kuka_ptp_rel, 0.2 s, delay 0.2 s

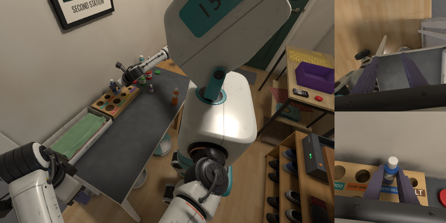R joints 89 51 -101 108 34 -68 86, 630 -280 84, 75 -18 -64, -23 -97 0, 29. L joints 105 67 -85 107 -79 105 -62, 413 342 179, 0 0 -100, 97 -23 0, 52. Torso joints 342. Base. Camera 137 394 728, 12 -65 -75, -97 -24 5

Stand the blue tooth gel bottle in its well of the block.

R: PTP_REL {A1 -0.47, A2 -0.12, A3 -0.08, A4 -0.19, A5 -0.51, A6 0.20, A7 0.30}
R: GRIP(18.1)
